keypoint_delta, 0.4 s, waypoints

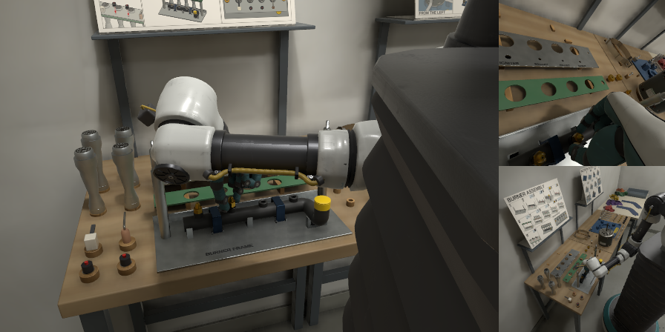R -39 336 551, 0 100 0, 56 0 83, 8, tips 15 30 124, 16 63 125, 6 43 65, -11 42 58, -22 41 53. Base. Camera 393, -1 44 90, 100 2 0

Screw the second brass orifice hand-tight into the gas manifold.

R499500501518500494484500504t500500500i499501500m500500506r500499506l501498505
